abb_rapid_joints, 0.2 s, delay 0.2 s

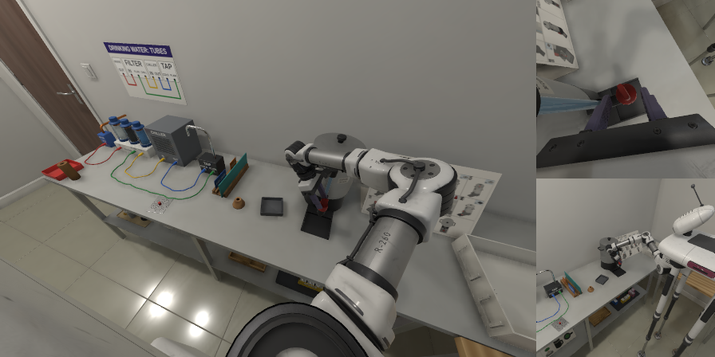R joints 31 106 -111 94 -88 101 -21, 750 -8 177, -9 -56 -82, -98 18 -1, 51. Torso joints 678. Base. Camera 248 29 715, 69 26 -68, 35 -94 0
MoveAbsJ [30.6,105.5,-110.9,93.6,-88.2,101.0,-20.9], vmax, fine, tool0;
g_MoveTo 50.8;
Set_torso [677.8];
Set_base [0.0,0.0,0.0];

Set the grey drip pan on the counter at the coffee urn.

MoveAbsJ [29.1,110.2,-107.7,97.0,-82.2,104.0,-17.4], vmax, fine, tool0;
Set_base [0.0,0.1,0.0];
